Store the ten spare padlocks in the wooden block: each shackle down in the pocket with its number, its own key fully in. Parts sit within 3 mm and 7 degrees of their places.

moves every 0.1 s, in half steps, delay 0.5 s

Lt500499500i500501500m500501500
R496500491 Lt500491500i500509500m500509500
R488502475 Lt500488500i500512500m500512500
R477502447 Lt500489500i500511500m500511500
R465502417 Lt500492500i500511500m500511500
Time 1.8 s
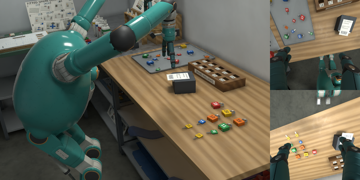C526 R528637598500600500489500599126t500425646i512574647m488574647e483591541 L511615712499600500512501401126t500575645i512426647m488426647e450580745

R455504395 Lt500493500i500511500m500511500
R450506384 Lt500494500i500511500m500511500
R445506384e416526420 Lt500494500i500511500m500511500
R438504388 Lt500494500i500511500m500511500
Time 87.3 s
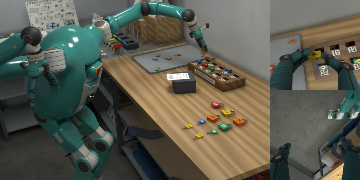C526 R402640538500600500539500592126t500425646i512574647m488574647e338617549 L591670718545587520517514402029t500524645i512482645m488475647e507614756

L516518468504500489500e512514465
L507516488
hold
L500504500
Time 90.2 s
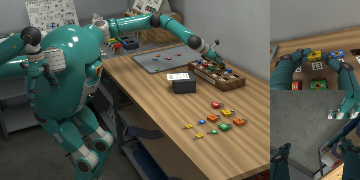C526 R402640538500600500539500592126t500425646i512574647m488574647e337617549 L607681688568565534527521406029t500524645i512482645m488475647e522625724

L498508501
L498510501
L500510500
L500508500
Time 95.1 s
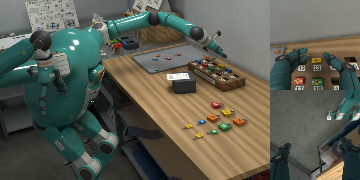C526 R417640520500600500531500595126t500425646i512574647m488574647e351617525 L608668687565565540535521409041t500530645i512472646m488471647e519620716

B523463528
B524463529
B524462529
B524462529
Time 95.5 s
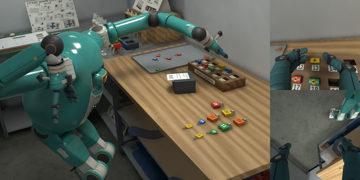C526 R430640504500600500523500597126t500425646i512574647m488574647e364617505 L608668685562565544542521412041t500530645i512472646m488471647e518620708

B524462529
B524462529
B523463528
B522464527
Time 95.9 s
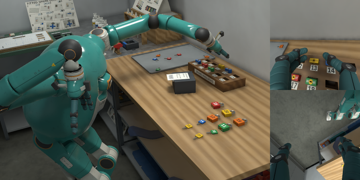C526 R448640489500600500515500599126t500425646i512574647m488574647e382617484 L609668684557565550549521416041t500530645i512472646m488471647e517620700

B522466527
B521467526
B520468524
B519470523
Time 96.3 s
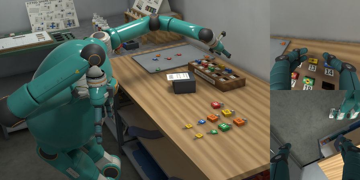C526 R467640474500600500506500600126t500425646i512574647m488574647e402617463 L610668684553565555557521420041t500530645i512472646m488471647e517620690

B517472522
B516474520
B515476518
B513479516
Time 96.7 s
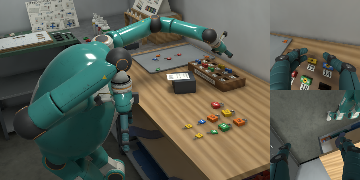C526 R486640462500600500498500600126t500425646i512574647m488574647e422617446 L611668683548565559563521425041t500530645i512472646m488471647e518620682

B511482514
B509485511
B507488509
B506490507
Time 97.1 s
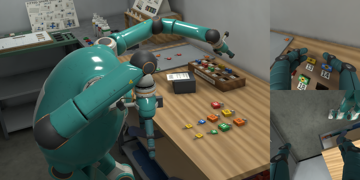C526 R502640454500600500491500600126t500425646i512574647m488574647e439617433 L612668682544565562568521430041t500530645i512472646m488471647e519620675

B504493505
hold
hold
hold
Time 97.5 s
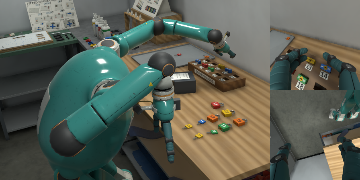C526 R513641448499600500486500599126t500425646i512574647m488574647e452617425 L613668682541565564571521433041t500530645i512472646m488471647e520620670

hold
hold
L496502486492492497500t500502500i500497500m500499499
L487506473483484492500
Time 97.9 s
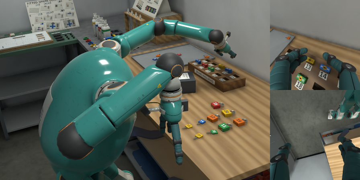C526 R516641447499600500485500599126t500425646i512574647m488574647e454617423 L613668682540565564572521434041t500530645i512472646m488471647e520620669

L479510450471470485500
L471514430459454479500m500499500
L467518416453442480500
L464520409449436482500
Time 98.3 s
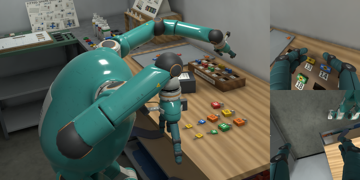C526 R516640447500600500485500599126t500425646i512574647m488574647e454617423 L613668682540565564572521434041t500530645i512472646m488471647e520620669

L462518405452430483500
L460520406456426486500
L462520405457424489500
L463520407460422495500
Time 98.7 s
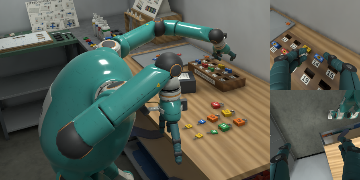C526 R516640447500600500485500599126t500425646i512574647m488574647e454617423 L608670671534574558586499450045t500532645i512470646m488470646e521620668

L463522407464420499500e520514473
L463522407468420502500
L462520405473418504500
L460522406476416509500
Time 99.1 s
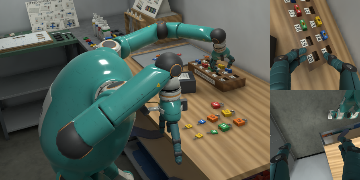C526 R516640447500600500485500599126t500425646i512574647m488574647e454617423 L599675650519589542597477504045t500532645i512469646m488470646e525624664

L462522410478418515500
L466524414484422517500
L472530431489438514500
L479530450493454512500
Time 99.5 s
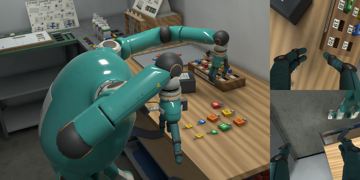C526 R516640447500600500485500599126t500425646i512574647m488574647e454617423 L590680629502597523576483563045t500532645i512469646m488470646e529627659

L489526472495474509500
L497520488497490504500
L499512498
hold
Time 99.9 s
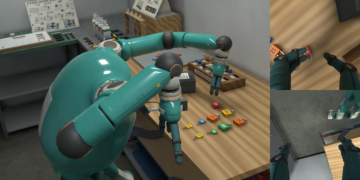C526 R516640447500600500485500599126t500425646i512574647m488574647e454617423 L581686607484599502520501598045t500532645i512469646m488470646e533635652

hold
hold
hold
L499506503
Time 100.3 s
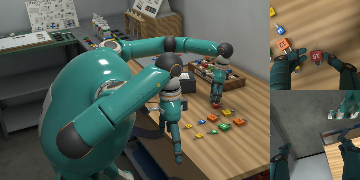C526 R516640447500600500485500599126t500425646i512574647m488574647e454617423 L579690601479598496503505600045t500532645i512469646m488470646e534638650

L499514503500502500500
L499524503
L499530503t500496500i500503500m500504500
L499526503t500490500i500510500m500505500
L500518500t500496500
L500510500t500496500i500504500m500505500
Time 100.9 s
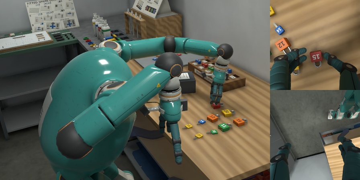C526 R516640447500600500485500599126t500425646i512574647m488574647e454617423 L578692601479598496504505600045t500532645i512469646m488470646e533639651

Lt500499500i500499500m500501500
Lt500496499i500500499m500502500
Li500501500
Lt500496499m500503499
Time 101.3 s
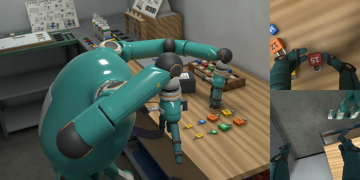C526 R516640447500600500485500599126t500425646i512574647m488574647e454617423 L578697602479598496504505600039t500528645i512472646m488472646e533641651

hold
L500498500i500501500
L500492500499500498500
L500484500500500496500
L499468498501502488500
L496456497504502480500
L494452501506502466500
